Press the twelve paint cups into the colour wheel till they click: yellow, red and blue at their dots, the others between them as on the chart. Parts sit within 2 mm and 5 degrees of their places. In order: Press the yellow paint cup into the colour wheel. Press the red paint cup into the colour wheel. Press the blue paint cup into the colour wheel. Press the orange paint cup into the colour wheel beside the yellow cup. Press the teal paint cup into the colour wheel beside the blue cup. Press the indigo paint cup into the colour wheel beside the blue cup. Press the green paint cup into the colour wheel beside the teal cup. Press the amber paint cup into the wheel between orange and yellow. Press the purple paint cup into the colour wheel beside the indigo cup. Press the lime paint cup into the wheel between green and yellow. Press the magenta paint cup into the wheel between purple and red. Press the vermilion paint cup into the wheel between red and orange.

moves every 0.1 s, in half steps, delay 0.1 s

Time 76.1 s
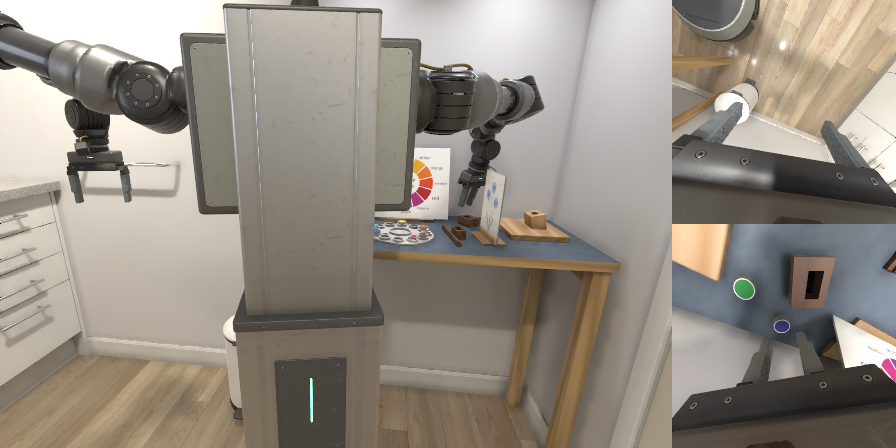C516 R619574565486597521416499446035e618486492 L347550475500600500400500491110e332458421

R497512505
hold
R498500499500500500500
hold
hold
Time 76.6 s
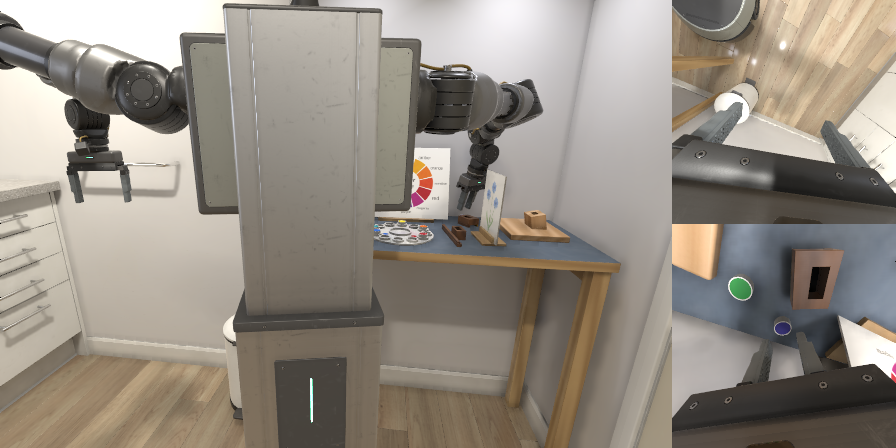C516 R619576566486597522415500447035e619487492 L347550475500600500400500491110e332458421

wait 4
R499500502
hold
hold
hold
R500506500500500500503
R500516500
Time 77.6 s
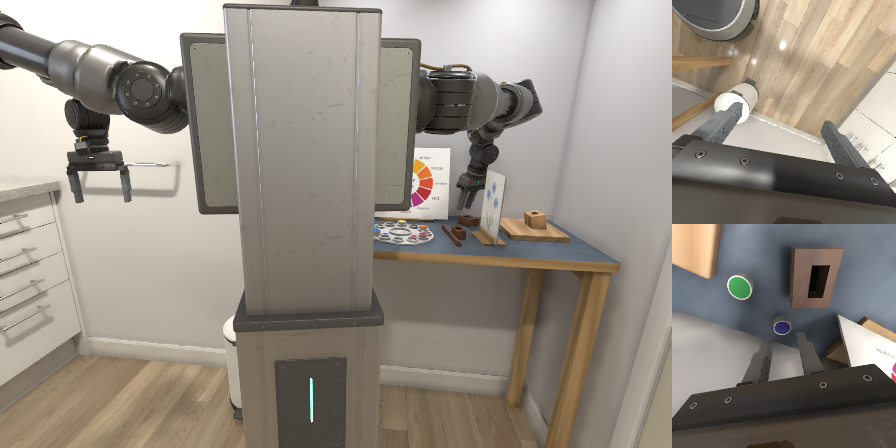C516 R619576566486597522415500447035e618487492 L347550475500600500400500491110e332458421

R500522500
R500526500
R500524500
R500520500
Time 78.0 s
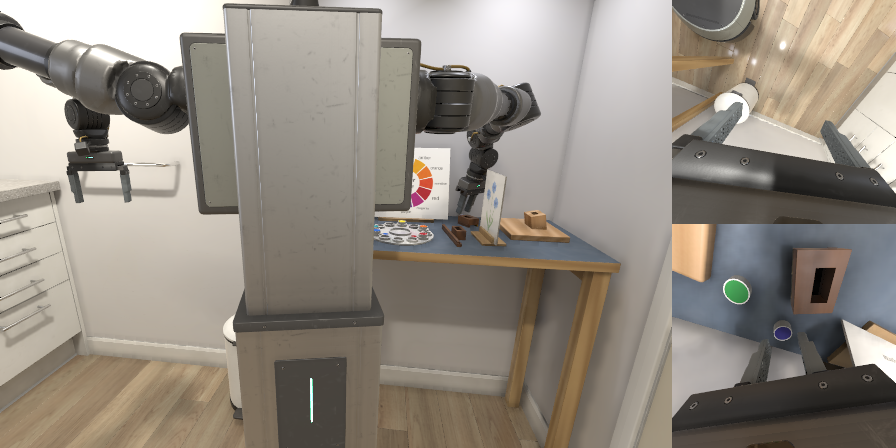C516 R619580566486597522415500447038e618490493 L347550475500600500400500491110e332458421

R500512500
R498506499
hold
R500500500
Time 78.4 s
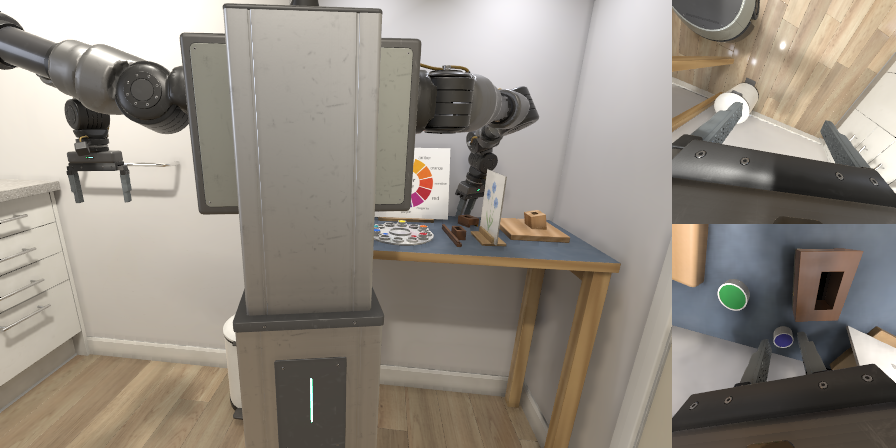C516 R619583566486597522415500447038e617491493 L347550475500600500400500491110e332458421

hold
hold
R500500500500500500476
hold
hold
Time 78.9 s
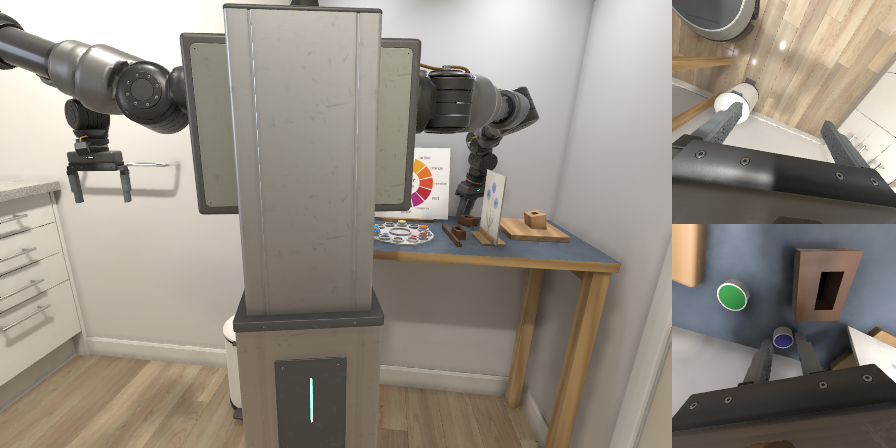C516 R619583566486597522415500447025e617491493 L347550475500600500400500491110e332458421

hold
hold
R501492498
R501484498
R503468493500498500500
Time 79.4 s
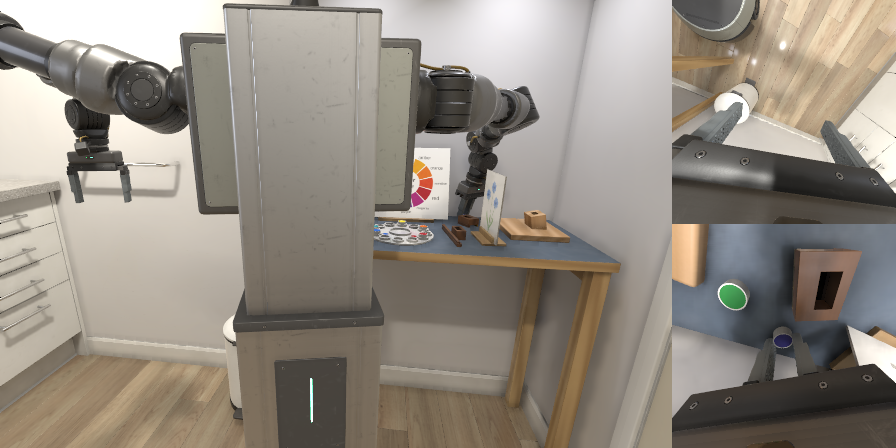C516 R619581566486597522415500447025e618491493 L347550476500600500400500491110e332458421

R502454487500496500500
R501432480500494500500
R496414476500490500500
R486404469500488500500e525442463
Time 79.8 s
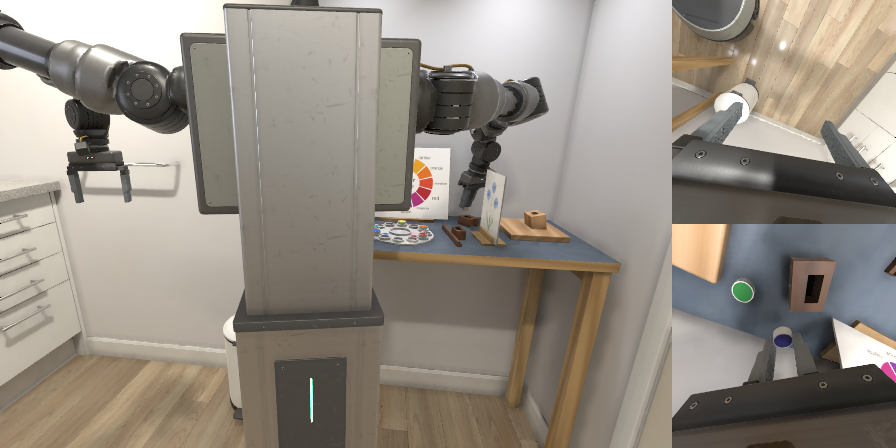C516 R619568562486596522418501443025e622483488 L347550476500600500400500491110e332458421

R474404463497488501500e523444462
R458414458497486501500e520454463
R446430456497486501500e520468463
R431456451498486499500e518480467
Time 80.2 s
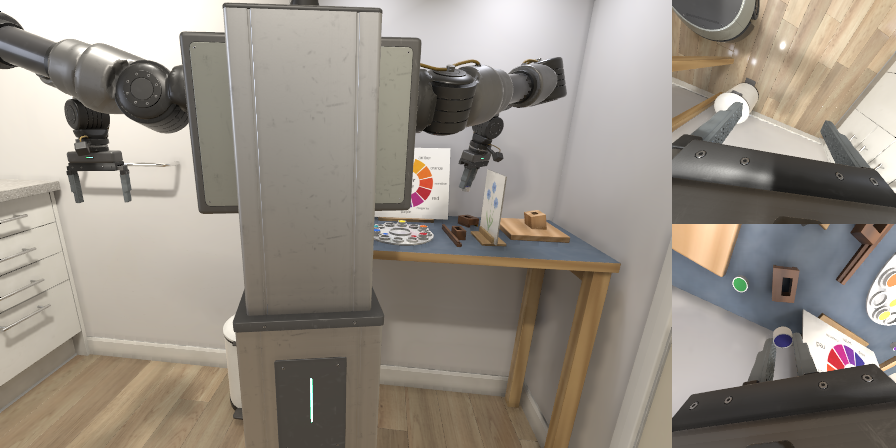C516 R611551554484597520423500436025e627474480 L347550475500600500400500491110e332458421

R418478449500484500500e516490472
R410498447499484502500
R405514445499482502500
R404524447497482501500
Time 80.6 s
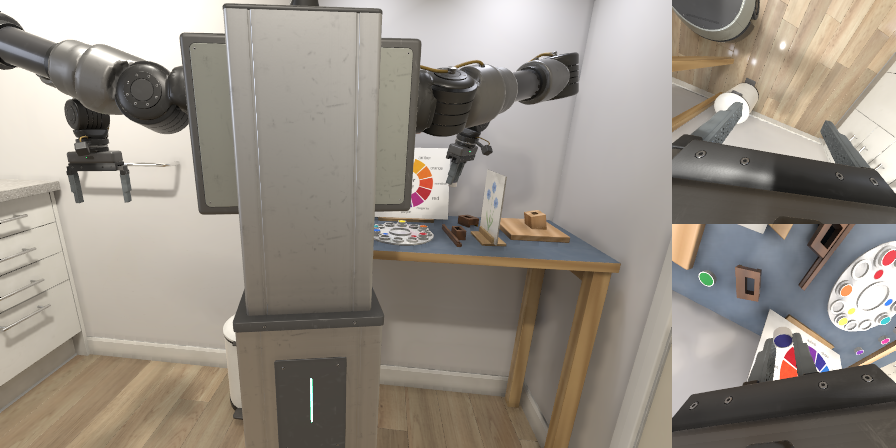C516 R594549543482597519431501428025e630473475 L347550475500600500400500491110e332458421

R405532447499482502500
R405538447499482502500
R407538448499482502500e488506521
R408540447499484502500e482502527
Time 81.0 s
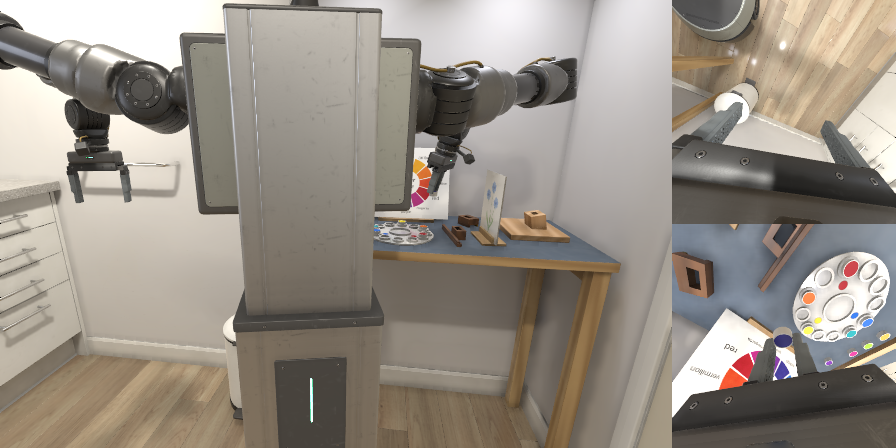C516 R575556532480597516440501420025e629475477 L347550475500600500400500491110e332458421

R409540445499484502500
R413540442499484502500
R415536441500484500500
R416536439500486500500
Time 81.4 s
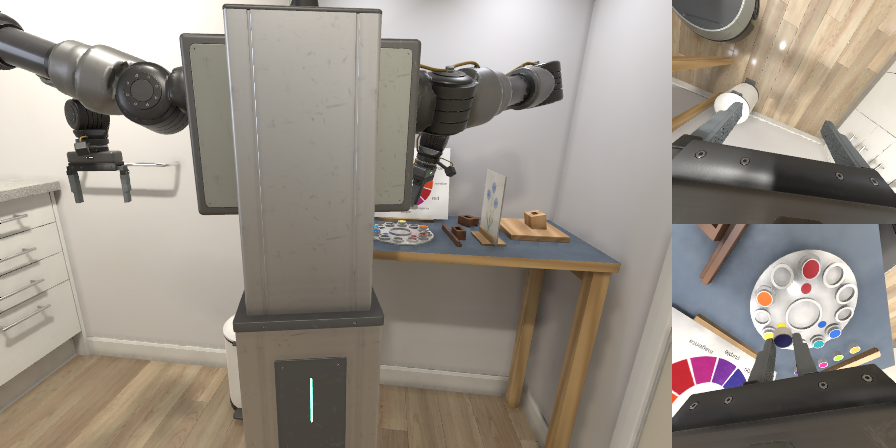C516 R557564520478597513450500414025e624477485 L347550475500600500400500491110e332458421

R419534438499486502500
R428532443499488502500
R439528448499490502500e452508548
R452526457500494500500e460510541
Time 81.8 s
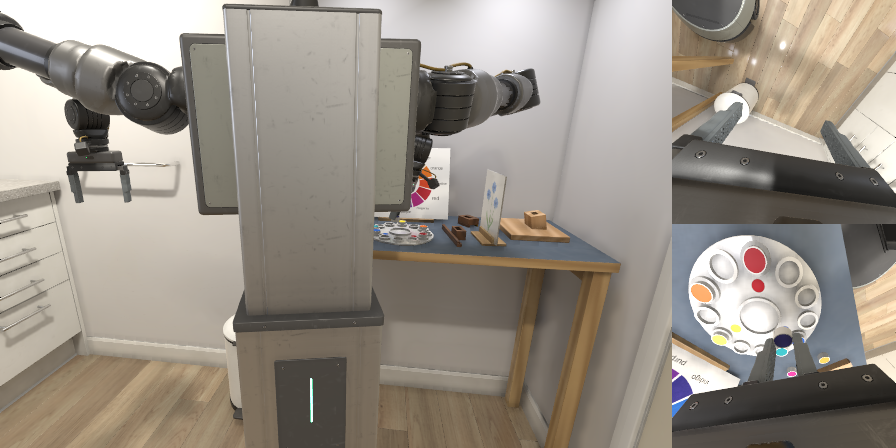C516 R542571508477597511457500410025e615480495 L347550475500600500400500491110e332458421

R465522467500496500500e464514534
R479520479500496500500
R489514490
R497510496
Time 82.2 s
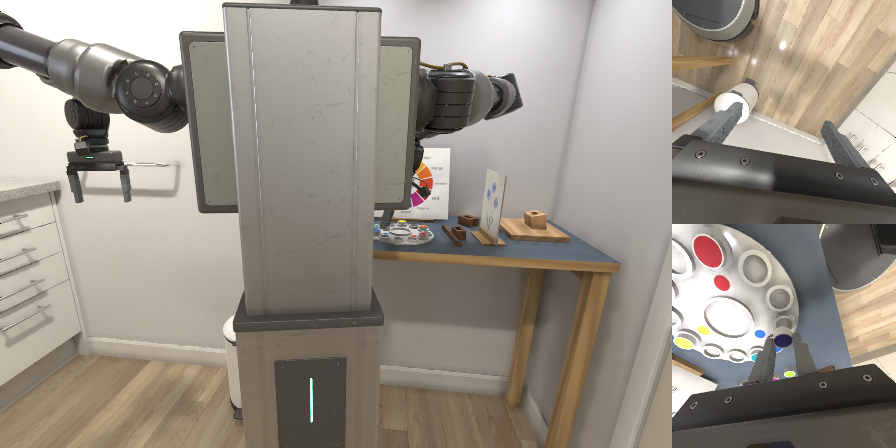C516 R537575503476597511459500409025e609483500 L347550475500600500400500491110e332458421

hold
hold
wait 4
R501506498
R499512497
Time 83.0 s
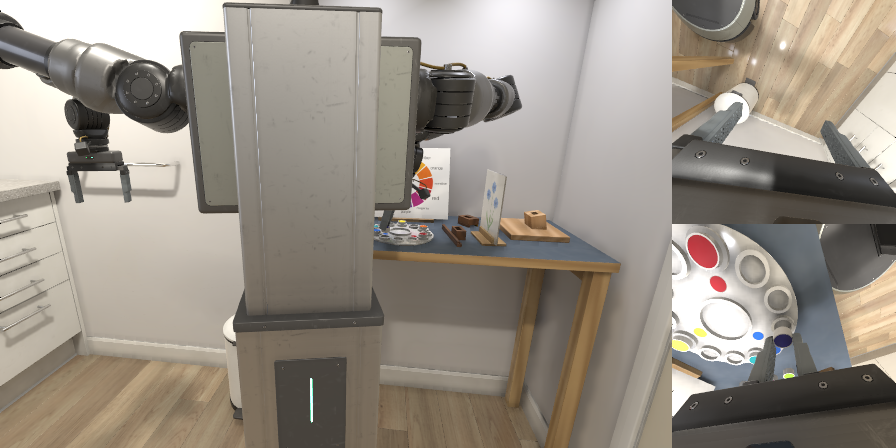C516 R537575503476597511459500409025e609484500 L347550475500600500400500491110e332458421

R499514497
R500512500
R500510500
R500510500
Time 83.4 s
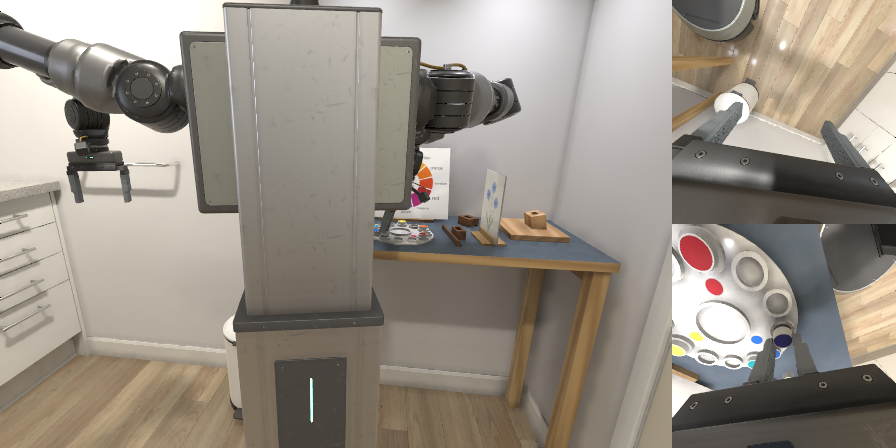C516 R537578503476597511459500409025e609486500 L347550475500600500400500491110e332458421

R500508500
R500504500
R500502500
hold
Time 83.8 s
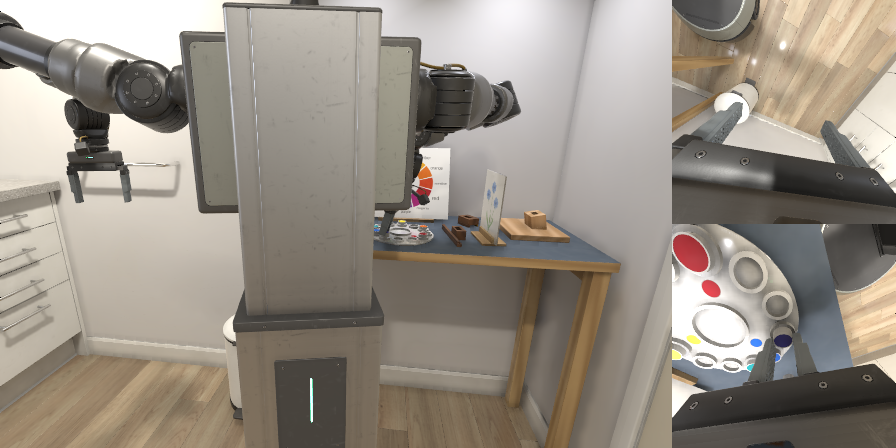C516 R536579503476597511459500409025e609487501 L347550475500600500400500491110e332458421

hold
hold
R500506500
R500514500
R500518500
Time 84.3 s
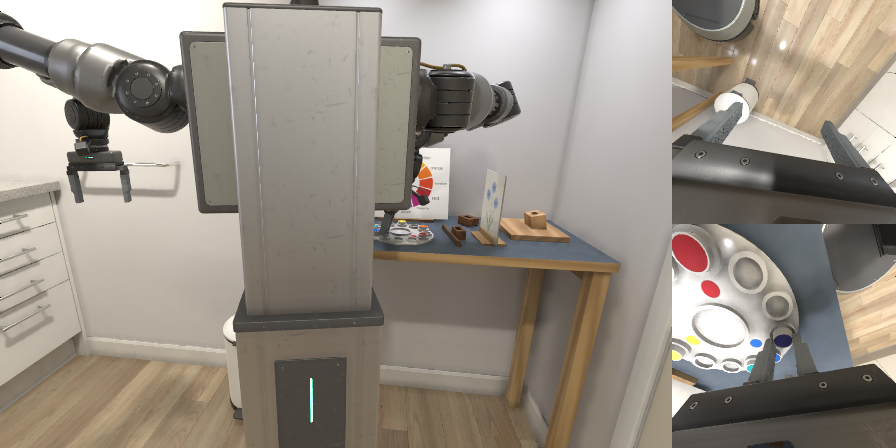C516 R536580503476597511459500409025e609488501 L347550475500600500400500491110e332458421

R498520499
R498520499
R500516500
R500506500
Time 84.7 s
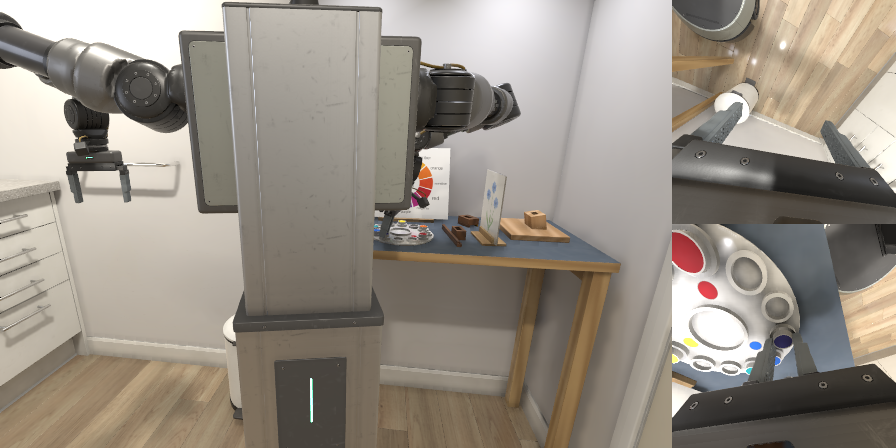C516 R536581503476596511459501409025e609489501 L347550475500600500400500491110e332458421

R501498498
hold
R501496498
hold
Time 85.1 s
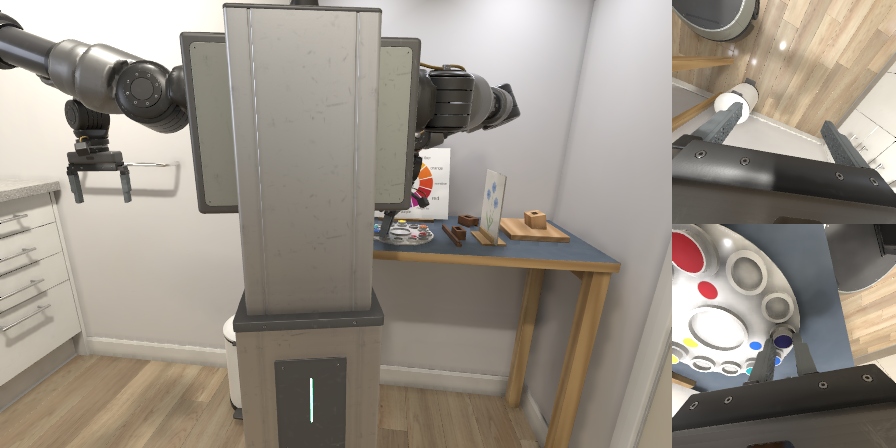C516 R536581503476597511459500409025e609489501 L347550476500600500400500491110e332458421

hold
hold
R500496500500500500513
hold
hold
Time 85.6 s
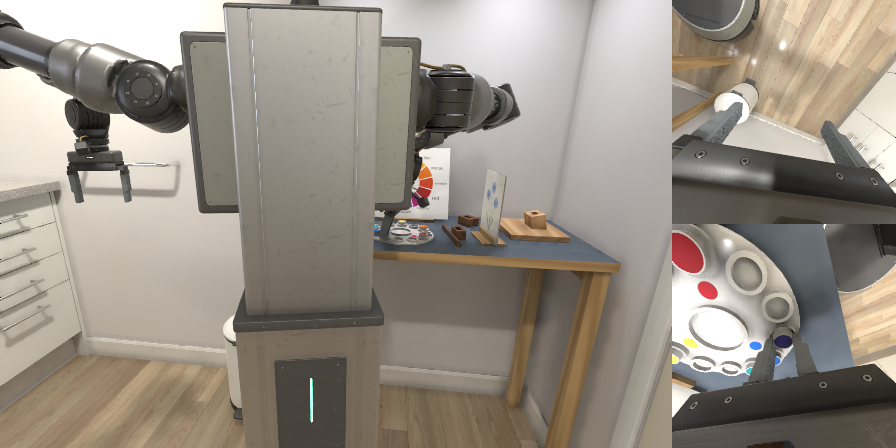C516 R536581503476597511460500409027e609489501 L347550476500600500400500491110e332458421

hold
hold
hold
R501496498
R501486498
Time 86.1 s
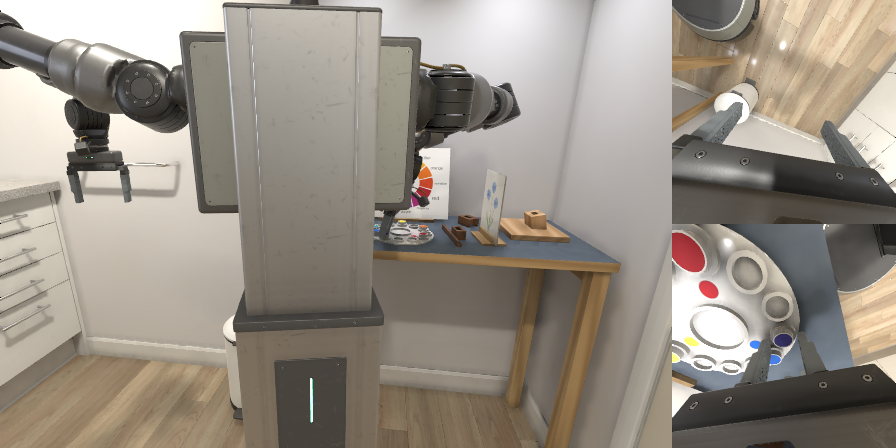C516 R537580503476597511460500409038e609488501 L347550476500600500400500491110e332458421

R509476504498500499500
R524466514
R547460527499500497500
R568456538499500497500e550462447
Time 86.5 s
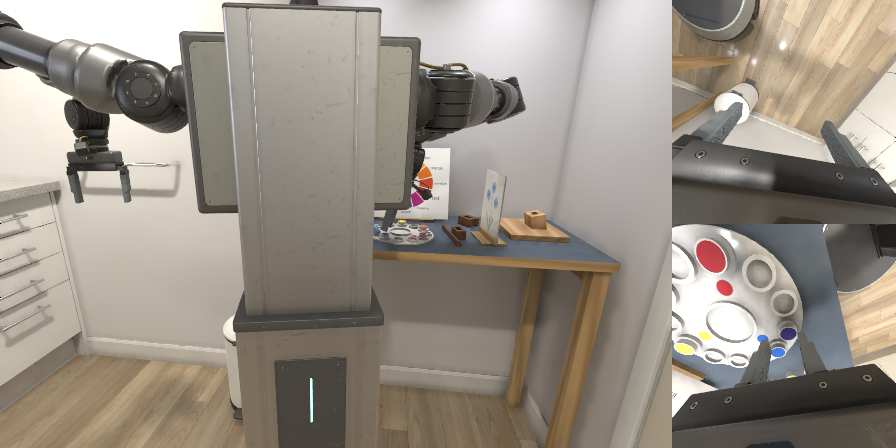C516 R541574506477597510460500409038e614483496 L347550475500600500400500491110e332458421

R583454545498500495500
R589452550496500494500
R588454552496500494500
R589456554496500494500
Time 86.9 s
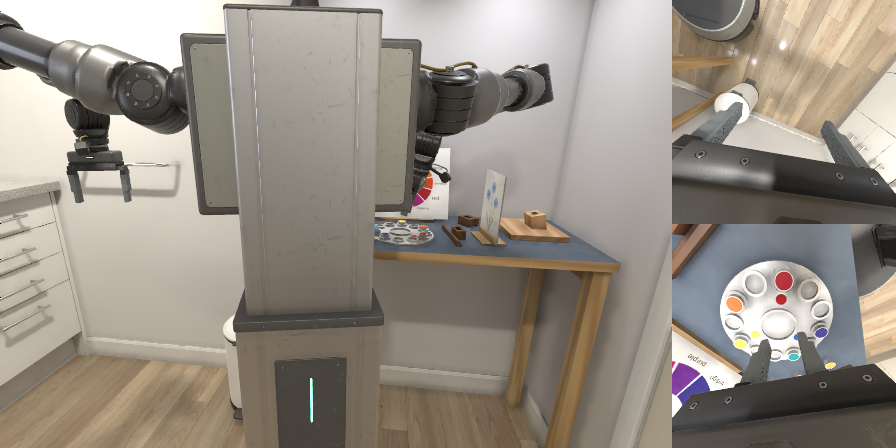C516 R559564516480598508460500409038e624477485 L347550475500600500400500491110e332458421

R588458556497500492500e518476471
R590460557497500492500e510474480
R592464558497500492500
R595466557497502492500
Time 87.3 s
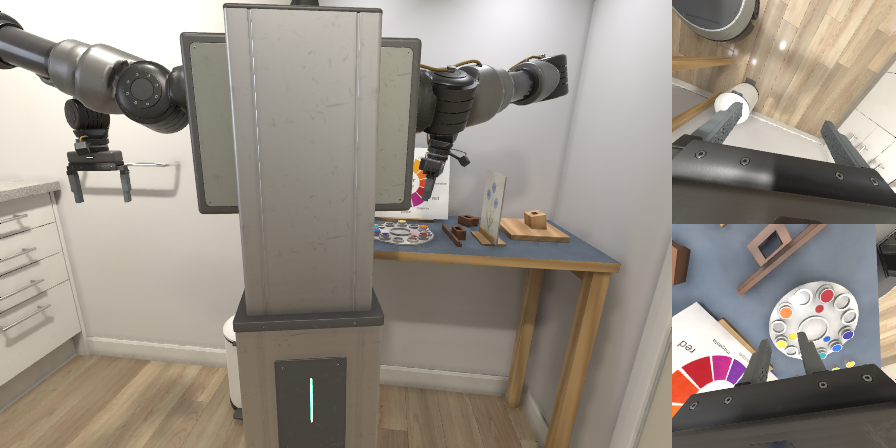C516 R577556528485599506460499408038e627472480 L347550475500600500400500491110e332458421

R595472557498502490500
R596478558496500489500
R597488556495500491500
R600498555497500492500e475486528
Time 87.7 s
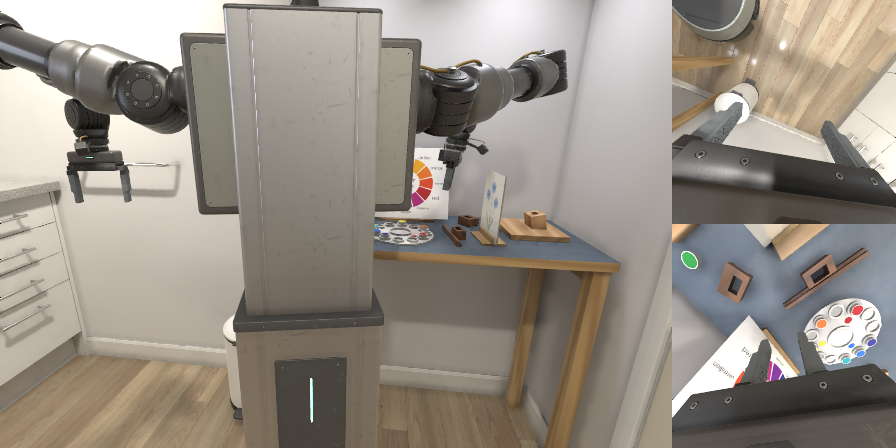C516 R597551540490599503459499409038e625470482 L347550475500600500400500491110e332458421

R600514551498500490500
R602528547498500490500
R599546539497500492500
R595560533497500492500
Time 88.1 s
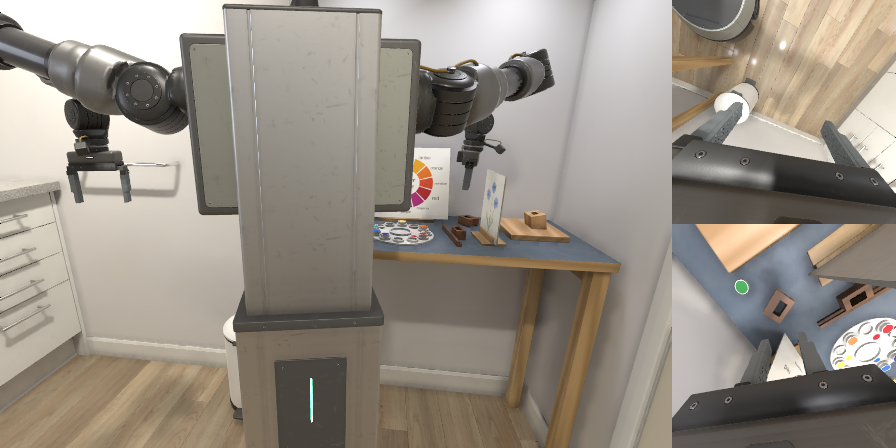C516 R617556550494600501459499409038e619472489 L347550475500600500400500491110e332458421

R583568527500500491500
R570570521500500491500
R556564514499500493500
R539554510
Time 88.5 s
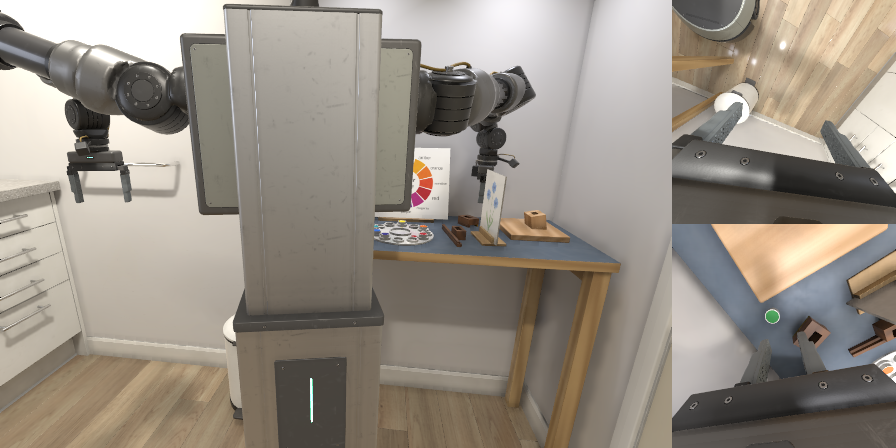C516 R632569554498600500459499409038e612482498 L347550475500600500400500491110e332458421

R526542506e477550520
R513530504e485538513
R506518501499500497500e490520511
Re495506506
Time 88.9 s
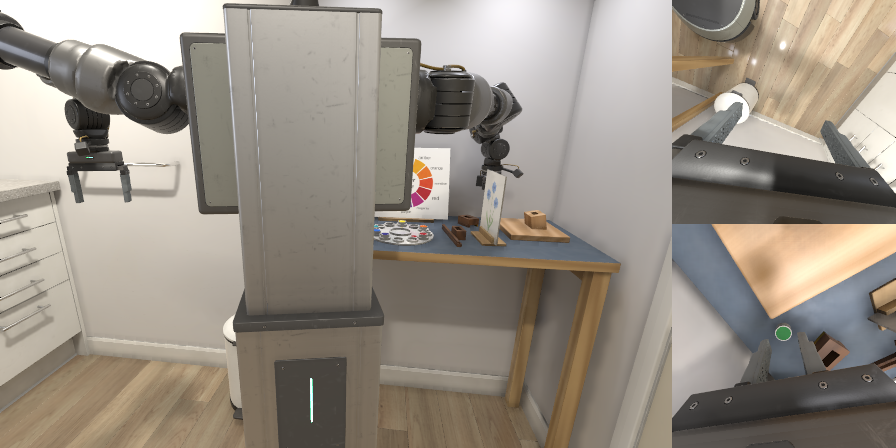C516 R636576555500600500459500409038e608489501 L347550476500600500400500491110e332458421

hold
hold
hold
R500502500
hold
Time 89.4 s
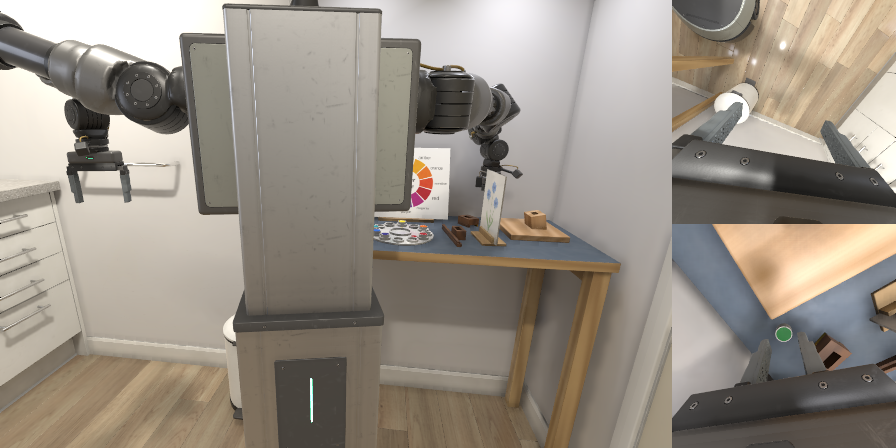C516 R636576555500600500459500409038e608489501 L347550475500600500400500491110e332458421

hold
hold
R501506498
R503516499
R503524499
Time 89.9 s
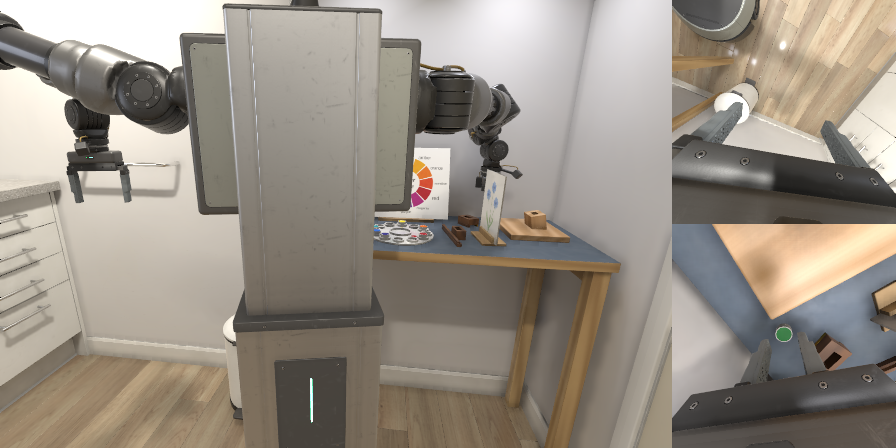C516 R636577555500600500459500409038e608491501 L347550475500600500400500491110e332458421

R500526500
R500524500
R500520500
R500512500
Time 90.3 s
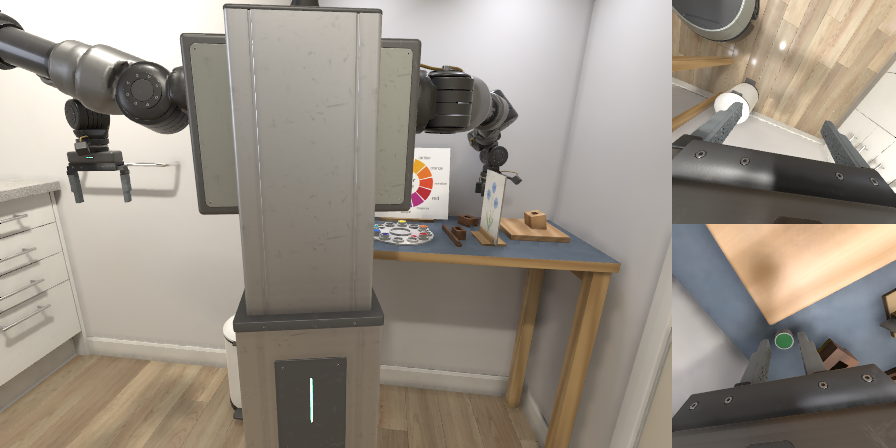C516 R636582555500600499459500409038e607494502 L347550475500600500400500491110e332458421

R500508500
hold
hold
hold
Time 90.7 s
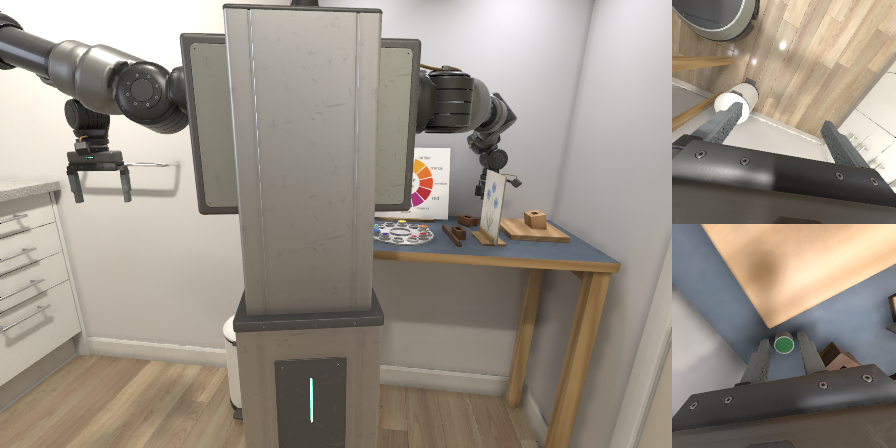C516 R636583555500600500459500409038e607495502 L347550475500600500400500491110e332458421

R500500500500500500476
hold
hold
hold
hold
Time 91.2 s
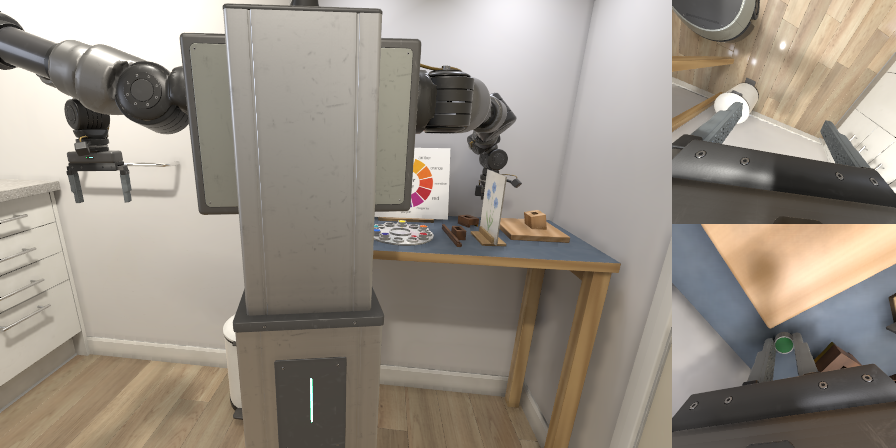C516 R636583555500600500459500409025e607495502 L347550475500600500400500491110e332458421

hold
R500494500
R498484499
R491466496502496501500
R478448490500490500500
